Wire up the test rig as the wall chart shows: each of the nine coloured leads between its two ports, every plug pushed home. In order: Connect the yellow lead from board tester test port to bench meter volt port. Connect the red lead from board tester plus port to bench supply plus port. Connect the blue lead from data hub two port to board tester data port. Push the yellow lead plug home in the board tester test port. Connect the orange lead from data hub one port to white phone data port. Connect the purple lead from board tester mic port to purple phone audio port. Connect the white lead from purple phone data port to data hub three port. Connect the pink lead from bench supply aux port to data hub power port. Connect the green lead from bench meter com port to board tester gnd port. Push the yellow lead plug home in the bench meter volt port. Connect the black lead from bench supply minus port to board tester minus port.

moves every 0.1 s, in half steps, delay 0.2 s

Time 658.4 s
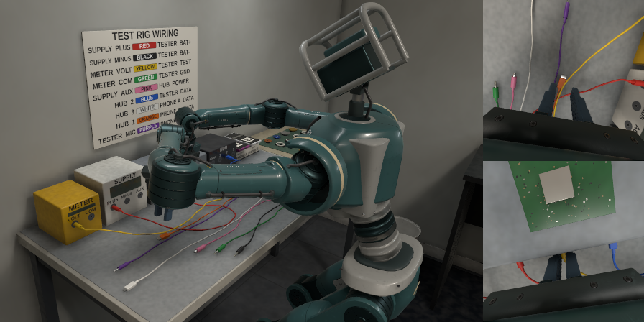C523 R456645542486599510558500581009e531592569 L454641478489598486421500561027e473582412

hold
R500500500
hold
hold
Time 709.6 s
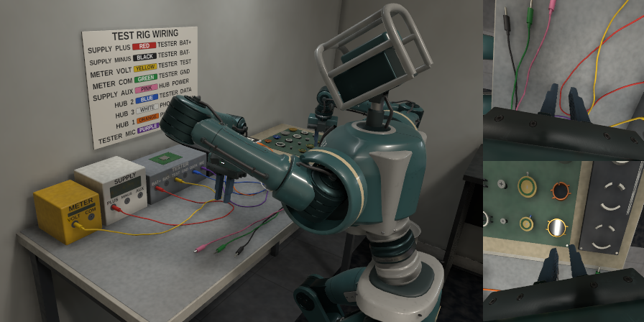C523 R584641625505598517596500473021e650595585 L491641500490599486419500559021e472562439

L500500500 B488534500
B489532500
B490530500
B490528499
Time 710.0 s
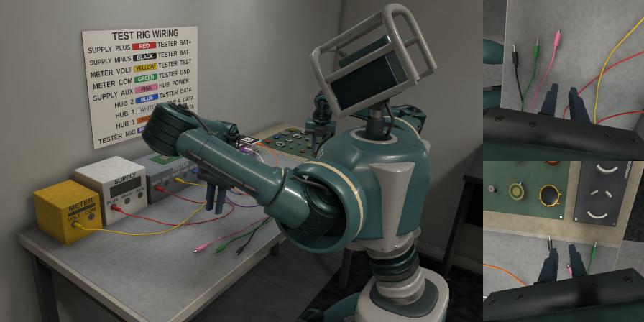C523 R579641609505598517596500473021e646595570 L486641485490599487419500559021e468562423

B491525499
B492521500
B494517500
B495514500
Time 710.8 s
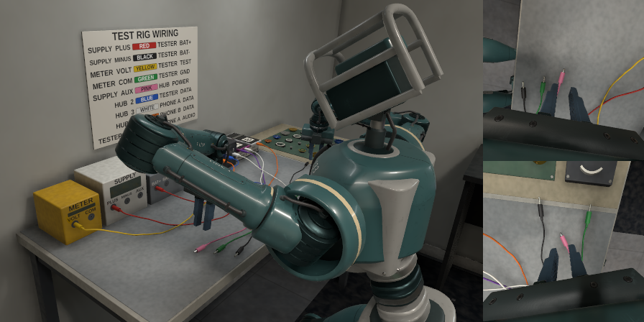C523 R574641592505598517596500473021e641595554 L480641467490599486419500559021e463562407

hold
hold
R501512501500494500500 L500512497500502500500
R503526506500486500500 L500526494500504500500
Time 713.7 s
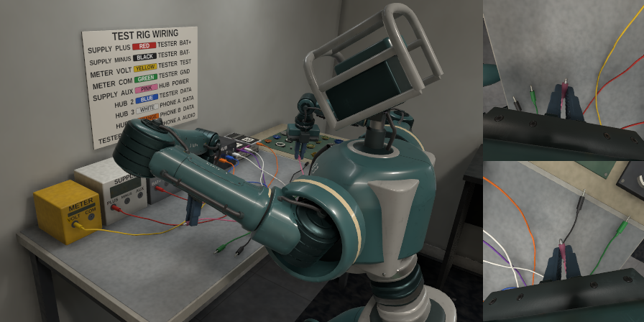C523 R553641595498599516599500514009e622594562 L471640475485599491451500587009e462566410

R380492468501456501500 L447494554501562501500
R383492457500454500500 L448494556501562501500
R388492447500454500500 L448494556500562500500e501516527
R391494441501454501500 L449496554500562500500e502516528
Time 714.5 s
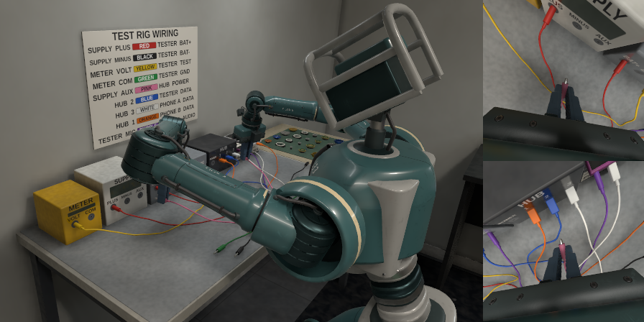C523 R500638576488599511567500574009e582591563 L446638500485599507544500590009e462575422

R455530499501488501500 L465530530501520501500
R474528508 L478528518
R490516507 L490518507
hold
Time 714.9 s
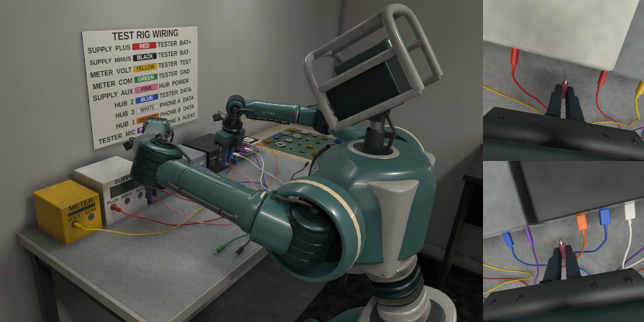C523 R490644574486599510558500582009e572593560 L439644507487599510558500581009e463581429

hold
R500500500
R499500501 L499500501
R491502508 L494500506
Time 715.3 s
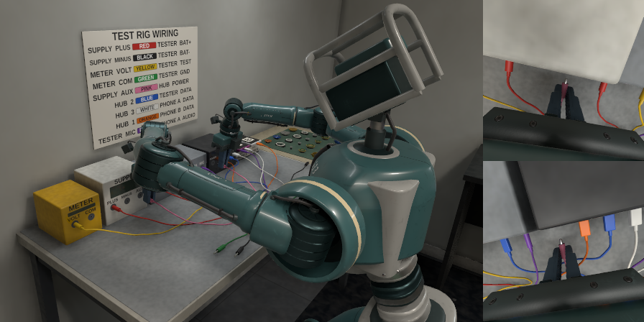C523 R489645574486598510558500581009e572594560 L438644507486599510558500581009e463582429

R486504517 L490500510
R484504515 L488502511
R486500511 L490502510
R490498507 L490500507
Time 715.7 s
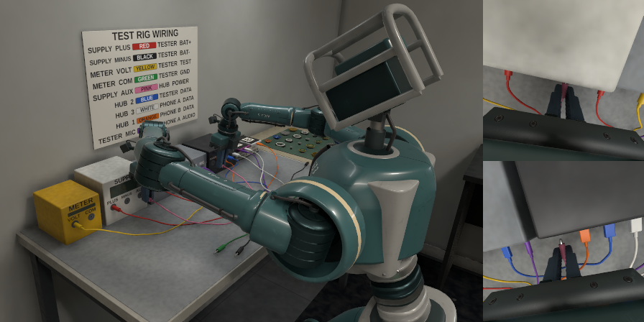C523 R487645577486599510558500581009e569594559 L437645509486599510558500581009e464583431

R493498507 L491498505
R490500507 L493500507
R487500507 L487500507
R490500507 L487500507
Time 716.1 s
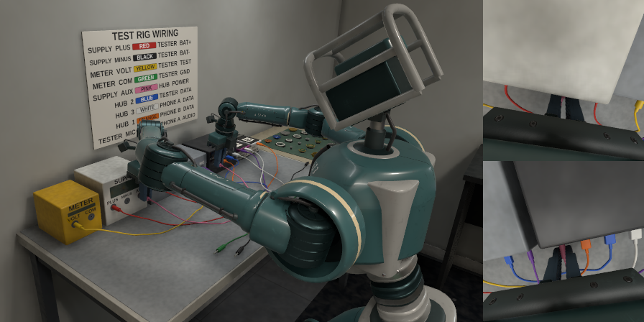C523 R485645578487599510558500581009e566594558 L435644510487599510558500581009e465584434

R491500505
hold
hold
R489500505 L489502505
R484500510 L484502510
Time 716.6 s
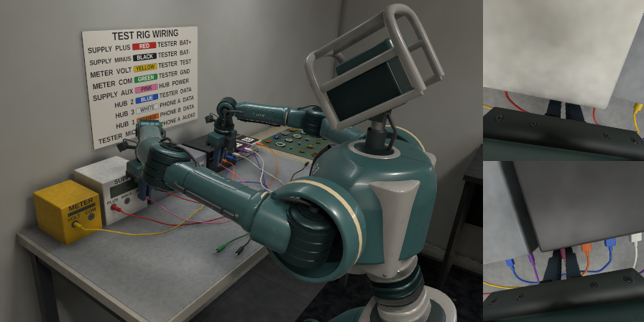C523 R485645579487599510558500581009e565594557 L435644511487599509558500581009e466584435

R481500512 L481502512
R480500514 L477502514
R484500510
hold
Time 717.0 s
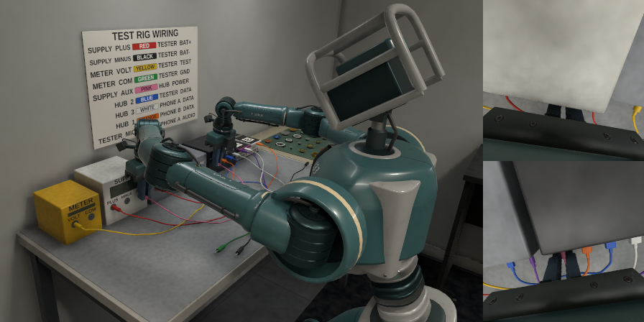C523 R484645579488599509558500581009e562594556 L434644511488599509558500581009e467585437

R493500504 L493502504
R499500499 L499502499
R500500497 L500502497
R500500497 L500500497
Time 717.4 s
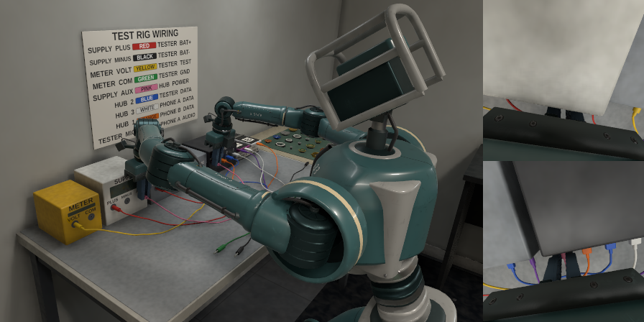C523 R484645579487599510558499581009e564594557 L434644511487599509558500581009e466585436

hold
hold
R500498497499500501510 L500500497500500500510
R500498497499500501509 L500500497500500500509
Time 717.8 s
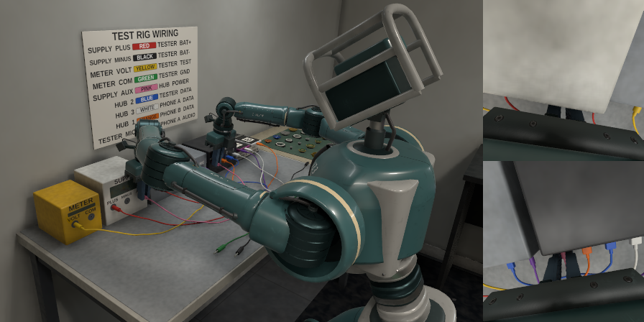C523 R484645579486598510558500581009e565594557 L434644511486599510558500581009e466584435

hold
R501500501
R503492500 L503494500
R506476497 L506482497
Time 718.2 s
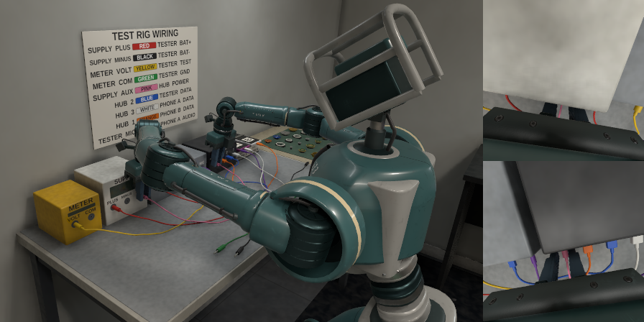C523 R484645579486598510558500581018e565594557 L434644511486599510558500581018e466584434

R526464498500506500503 L514468489500494500503
R555462502499518499500 L527456479499486499500
R586470512499532499500 L543462467499472499500
R610490519500544500500 L557484456500458500500
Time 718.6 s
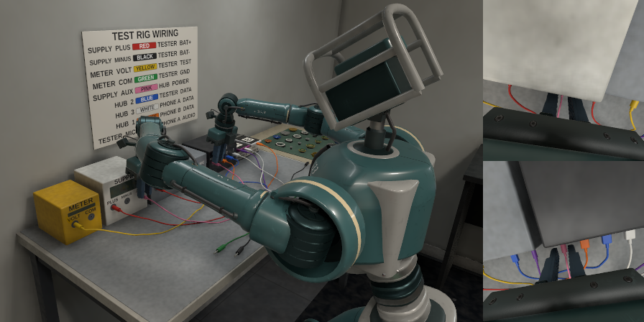C523 R487640579486598510561500579018e571591560 L436640509486599510556500583021e465580431

R624504525500552500500 L565502449500448500500e491464456
R630508525499554499500 L569508448499444499500
R630508525499554499500 L570508446499444499500
R627508525499554499500 L567508446499444499500
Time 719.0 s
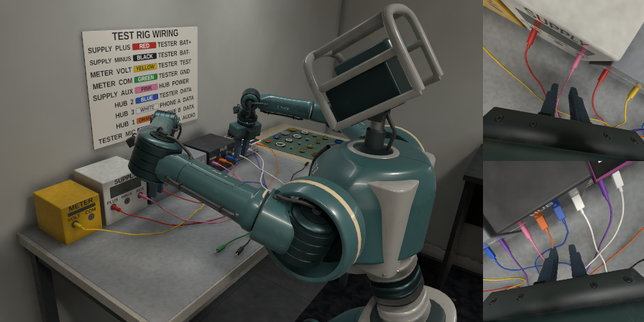C523 R511637583490598515584500555021e594591565 L448636500483598505526500596021e463572422

R630508525499556499500 L567506446499444499500
R628508524499554499500 L569506448499444499500
R628508524499554499500 L569508448499444499500e505476482
R625508524499554499500 L569508448499444499500e506476486
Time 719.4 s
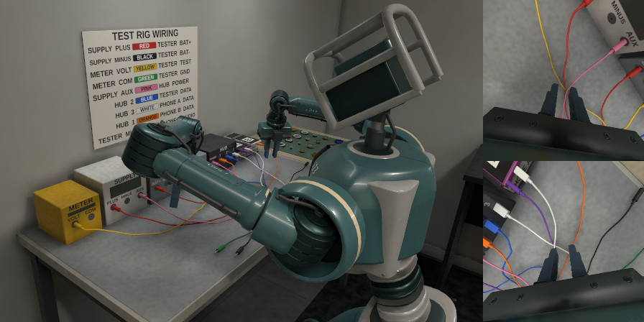C523 R539639588497598517599500517021e617593564 L463638488483598497485500599021e463568416

R627508525499554499500 L570506446499444499500e506478486
R628506524499552499500 L570506446499444499500
R624506522499552499500 L567506449499444499500
R617506521500550500500 L567506452500446500500
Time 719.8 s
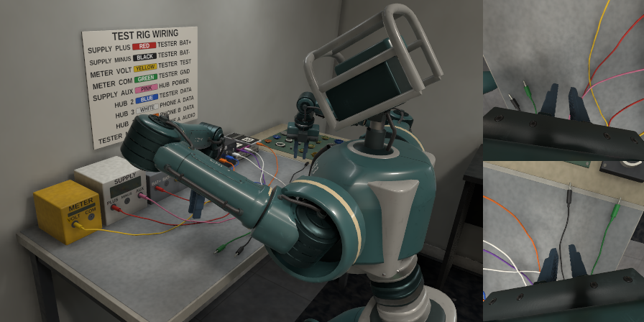C523 R567640594504598517597500476021e637595556 L478639477485598491446500584021e464563413

R597506517500540500500 L557506459500454500500
R568504513500528500500 L540504470499468499500
R535502508499516499500 L523502483500480497500
R514500503
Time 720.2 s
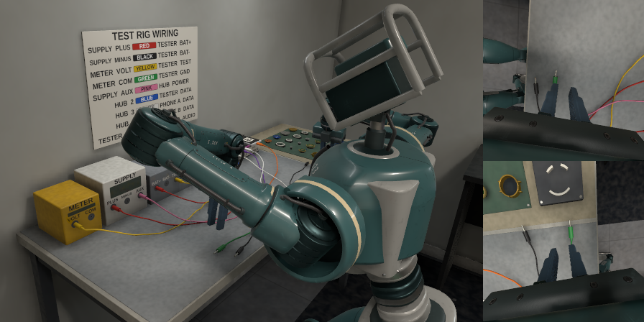C523 R590641598509599515584500446021e649596548 L491640467489598486420499560021e465560412

R503500500
hold
hold
hold
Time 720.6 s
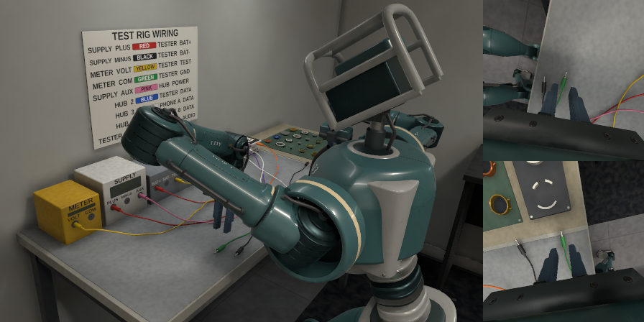C523 R593641598510599514581500442021e649596548 L493640466491599486416500555021e465560412

hold
R501500501 L501502501
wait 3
R500512500 L499510501
R501526501500502500500 L500524503499502501500
